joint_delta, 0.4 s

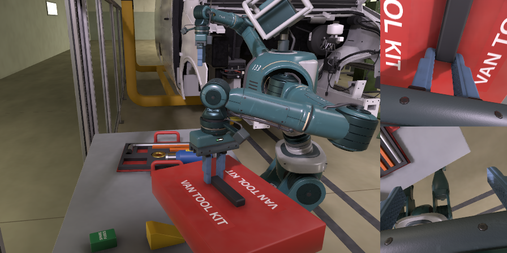R joints 150 50 -118 110 -49 99 -126, 350 -226 343, 0 0 -100, 0 -100 0, 110. L joints 98 114 -86 119 -86 102 -51, 236 510 155, 0 -2 -100, 83 56 -1, 24. Torso joints 388. Base. Camera 193 1206 518, 14 -94 -32, -99 -14 0

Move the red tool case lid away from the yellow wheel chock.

R499501499501499499500500 L417624541590520451316476 T501
